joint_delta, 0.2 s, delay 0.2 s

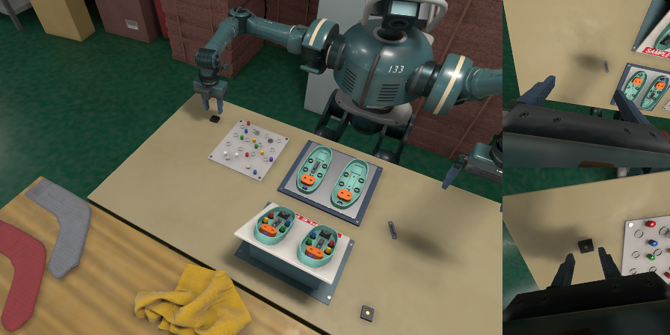R joints 84 94 -79 110 -88 95 8, 340 -476 58, -1 0 -100, -14 99 0, 44. L joints -31 139 39 78 130 -96 19, 471 342 271, -1 -1 -100, 0 -100 1, 110. Torso joints 262. Base. Camera 1094 148 897, -54 -33 -77, -52 86 -1

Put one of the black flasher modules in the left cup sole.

R481504485505490466495500 B500500500
